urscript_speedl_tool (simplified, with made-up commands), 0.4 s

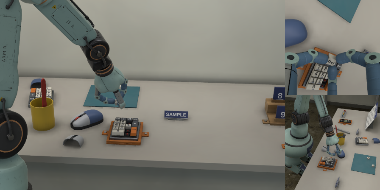R -76 710 1362, 25 91 34, 97 -21 -13, 17, tips 0 -18 132, 14 7 133, -14 7 133. Base. Camera 1592, 0 45 89, 100 0 0

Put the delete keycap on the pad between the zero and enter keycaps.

speedl(in_tool([-0.207, 0.078, 0.004, 0.32, -0.57, -0.05]), a=5)
rq_move(228)
set_thumb([0.000, 0.000, 0.000])
set_index([0.000, 0.000, 0.000])
set_middle([0.000, 0.000, 0.000])
set_base([0.000, 0.000, 0.000])
